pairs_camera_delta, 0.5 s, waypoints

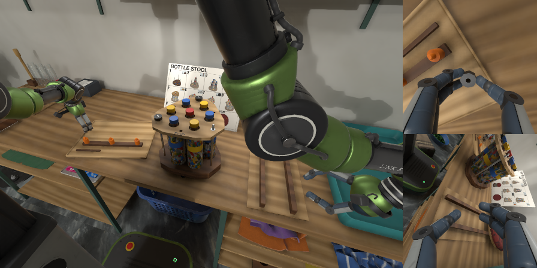R 300 141 497, -62 4 78, -3 -100 3, 32, tips 0 -25 145, 12 24 147, -12 24 147. L -565 -31 894, 2 78 63, -76 -40 51, 20, tips 0 18 144, 12 -19 146, -12 -19 147. Base. Camera 604, 0 -77 -64

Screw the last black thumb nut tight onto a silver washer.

R: position x=+0 y=+0 z=+0 rotation rx=+0.1 ry=+0.0 rz=+0.0 grip=-1 thumb thumb_x=+0 thumb_y=+0 thumb_z=+0 index index_x=+0 index_y=+0 index_z=+0 middle middle_x=+0 middle_y=+0 middle_z=+0 | L: position x=+0 y=-10 z=-8 rotation rx=-0.1 ry=+0.0 rz=-0.1 grip=-15 thumb thumb_x=+0 thumb_y=-16 thumb_z=-6 index index_x=+0 index_y=+15 index_z=-5 middle middle_x=+0 middle_y=+16 middle_z=-6 | base forward=+0 left=+0 turn_left=+0.0
